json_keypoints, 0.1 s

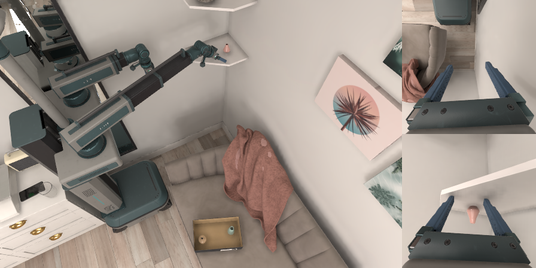R 924 128 1213, 63 21 -75, -32 95 -1, 72. L 474 210 1153, 0 0 -100, -9 100 0, 80. Camera 312 -957 2352, 19 48 -86, 90 -44 -4
{"right": {"points": [848.0, 103.0, 1302.3, 938.9, 84.5, 1213.2, 908.9, 172.0, 1212.4]}, "left": {"points": [474.1, 209.4, 1272.6, 469.5, 259.3, 1152.7, 478.7, 159.8, 1152.6]}}

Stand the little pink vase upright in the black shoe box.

{"right": {"points": [864.0, 126.4, 1302.4, 955.0, 109.2, 1213.2, 923.7, 196.2, 1212.3]}, "left": {"points": [474.0, 209.2, 1272.8, 469.4, 259.0, 1152.8, 478.6, 159.4, 1152.7]}}
